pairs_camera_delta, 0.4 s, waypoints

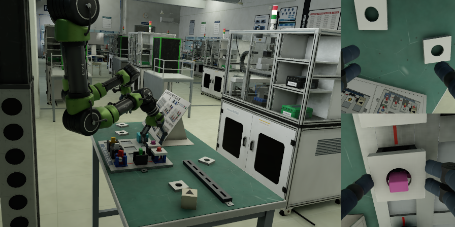R -82 140 1360, -8 97 23, -92 1 -38, 55, tips 0 -36 145, 12 37 147, -12 37 147. L -271 -28 1697, -7 97 24, -53 -24 82, 85, tips 0 51 146, 12 -51 146, -12 -51 147. Base. Camera 530, 7 -97 -24

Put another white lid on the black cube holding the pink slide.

R: position x=+0 y=-3 z=+0 grip=+7 thumb thumb_x=+0 thumb_y=-4 thumb_z=+0 index index_x=+0 index_y=+4 index_z=+0 middle middle_x=+0 middle_y=+5 middle_z=+0 | L: position x=+0 y=+0 z=+0 grip=-1 thumb thumb_x=+0 thumb_y=+0 thumb_z=+0 index index_x=+0 index_y=+1 index_z=+1 middle middle_x=+0 middle_y=+1 middle_z=+0 | base forward=+0 left=+0 turn_left=+0.0
